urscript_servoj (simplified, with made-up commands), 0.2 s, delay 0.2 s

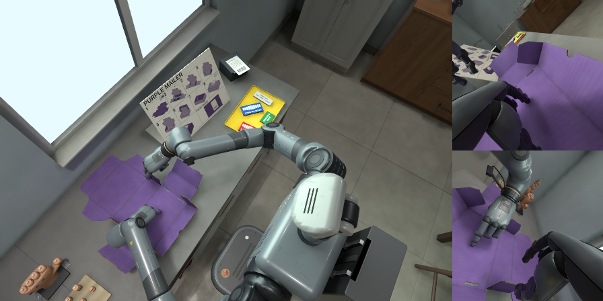R joints 41 32 -45 97 56 -55 -17, 609 10 136, 19 8 -98, 37 92 14, 24, tips 17 19 123, 26 73 125, 6 44 75, -13 40 67. L joints 20 37 -27 94 75 -71 -66, 535 160 17, 11 -3 -99, -1 100 -4, 64, tips 17 10 122, 28 -97 126, 6 -44 75, -13 -40 67. Torso joints 684. Camera 189 248 1232, 19 -40 -90, -83 -55 6
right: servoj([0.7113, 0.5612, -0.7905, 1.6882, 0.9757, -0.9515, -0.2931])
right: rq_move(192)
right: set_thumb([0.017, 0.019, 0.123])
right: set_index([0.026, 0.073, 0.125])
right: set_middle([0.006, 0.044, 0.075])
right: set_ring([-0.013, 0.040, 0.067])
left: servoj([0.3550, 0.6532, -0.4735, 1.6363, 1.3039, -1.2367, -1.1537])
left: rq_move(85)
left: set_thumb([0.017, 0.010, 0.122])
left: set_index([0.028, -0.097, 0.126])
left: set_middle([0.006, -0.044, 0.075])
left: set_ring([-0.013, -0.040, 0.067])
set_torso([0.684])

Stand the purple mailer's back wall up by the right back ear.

right: servoj([0.7350, 0.5446, -0.7975, 1.6451, 0.9747, -0.9496, -0.3027])
right: set_thumb([0.016, 0.019, 0.124])
right: set_index([0.026, 0.074, 0.125])
right: set_middle([0.006, 0.043, 0.075])
left: servoj([0.3547, 0.6406, -0.4916, 1.5987, 1.2913, -1.2222, -1.1763])
left: rq_move(124)
left: set_thumb([0.019, 0.007, 0.122])
left: set_index([0.027, -0.089, 0.127])
set_torso([0.683])
